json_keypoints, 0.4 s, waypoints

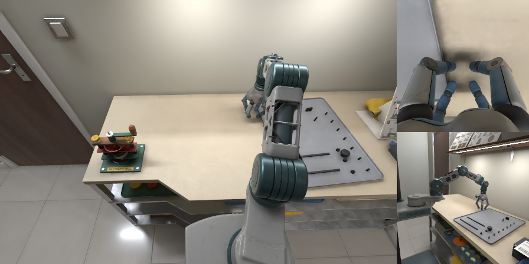R 699 -160 23, 0 0 -100, 72 70 0, 46, tips 0 -32 158, 32 0 158, 0 32 158, -32 0 157. Base. Head -3 52. Camera 16 159 733, 62 -3 -78, -5 -100 0
{"arm": {"points": [698.8, -160.0, 143.2, 675.5, -182.6, 23.1, 722.6, -136.9, 23.3], "thumb": [0.0, -32.4, 157.8], "index": [31.9, 0.0, 157.6], "middle": [0.0, 32.2, 157.8], "ring": [-31.9, 0.0, 157.5]}, "base": [0.0, 0.0, 0.000], "head": [-0.050, 0.899]}

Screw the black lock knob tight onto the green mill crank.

{"arm": {"points": [698.1, -180.2, 139.5, 675.2, -202.7, 19.4, 722.0, -157.3, 19.6], "thumb": [0.0, -33.0, 157.6], "index": [31.8, 0.0, 157.6], "middle": [0.0, 32.1, 157.8], "ring": [-31.9, 0.0, 157.7]}, "base": [0.0, 0.0, 0.002], "head": [-0.037, 0.901]}
